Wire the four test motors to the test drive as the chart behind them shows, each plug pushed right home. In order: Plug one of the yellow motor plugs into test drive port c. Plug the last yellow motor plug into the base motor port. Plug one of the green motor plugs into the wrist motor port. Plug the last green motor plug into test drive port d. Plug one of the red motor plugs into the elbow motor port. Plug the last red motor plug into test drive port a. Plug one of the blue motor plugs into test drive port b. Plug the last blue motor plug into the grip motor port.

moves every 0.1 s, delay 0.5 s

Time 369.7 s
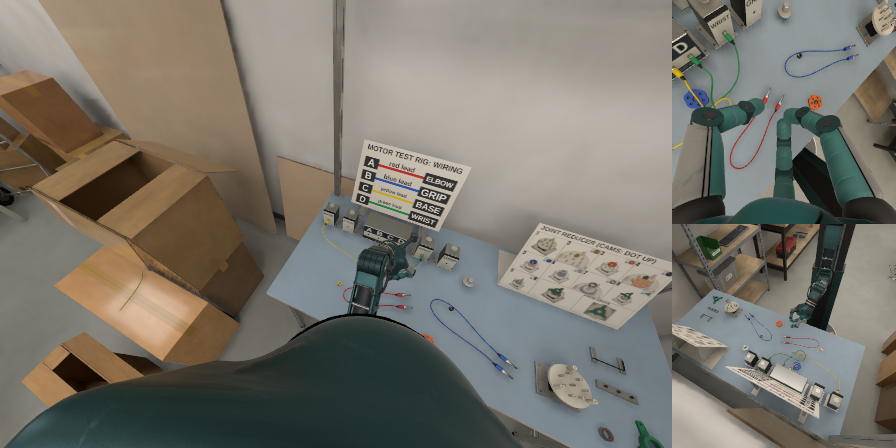C554 R554671325556583498496500400018t500465652i507504652m493504652e505648251

R500512500e500512500
R500518500e500519500
R500522500e500522500
R500526500e500523498
R500527500e500522498
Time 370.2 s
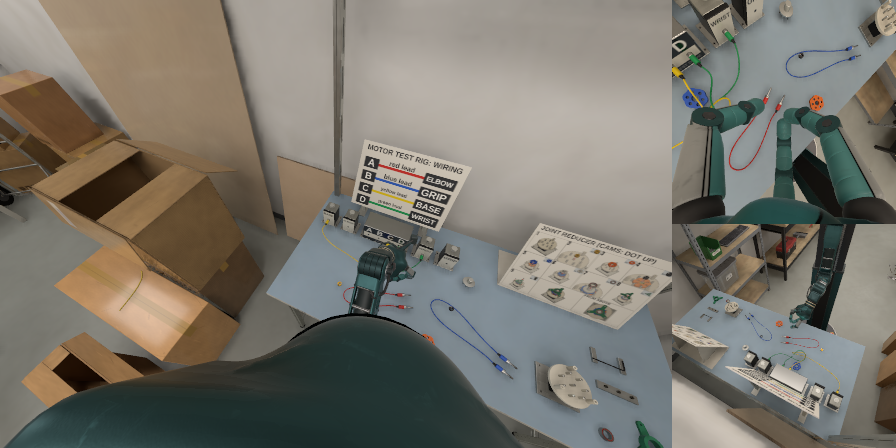C554 R554671325556583498496500400018t500465652i507504652m493504652e505648249

R500524500e500521499
R500521500e500521500
R500521500e500521500
R500520500e500521500
R500521500e500521500
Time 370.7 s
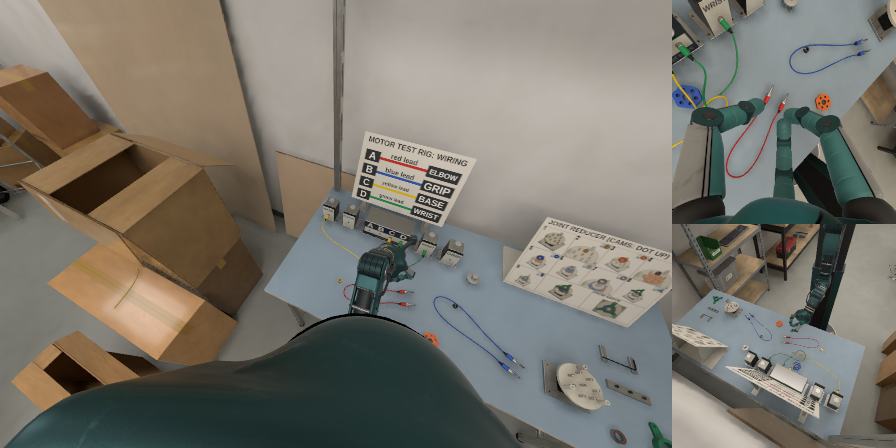C554 R554672325556583498496500400018t500465652i507504652m493504652e505647249

R500521500e500521500
R500520500e500521500
R500520500e500521500
R500520500e500521500
R500521500e500521500
